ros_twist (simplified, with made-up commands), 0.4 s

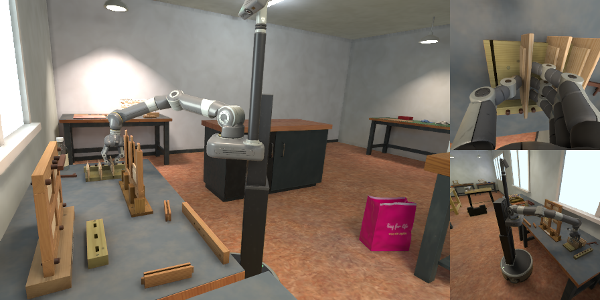R 808 -133 96, 12 8 -99, 83 54 15, 9, tips 0 -16 175, 30 16 178, 0 16 178, -30 16 178. Base. Camera -32 1397 567, 8 -97 -22, -99 -9 5

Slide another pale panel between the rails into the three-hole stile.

twist: {linear: {x: -0.023, y: 0.039, z: 0.153}, angular: {x: 0.00, y: 0.00, z: 0.00}}
gripper: {position: 0.000}
thumb: {thumb_x: 0.000, thumb_y: 0.000, thumb_z: 0.000}
index: {index_x: 0.000, index_y: 0.000, index_z: 0.000}
middle: {middle_x: 0.000, middle_y: 0.000, middle_z: 0.000}
ring: {ring_x: 0.000, ring_y: 0.000, ring_z: 0.000}
cmd_vel: {linear: {x: 0.000, y: 0.000}, angular: {z: 0.000}}
